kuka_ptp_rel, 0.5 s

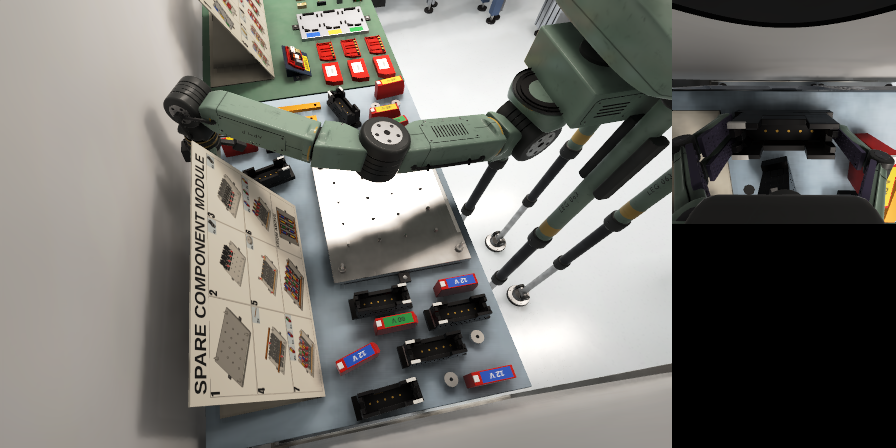R joints -15 102 88 41 86 95 154, 929 -69 889, 9 0 -100, 0 -100 0, 115. Torso joints 577. Base. Camera 734 491 1596, -8 -48 -87, -98 19 -2

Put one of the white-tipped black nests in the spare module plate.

PTP_REL {A1 0.65, A2 -0.17, A3 0.14, A4 -1.33, A5 -0.05, A6 0.33, A7 0.66}
GRIP(95.9)
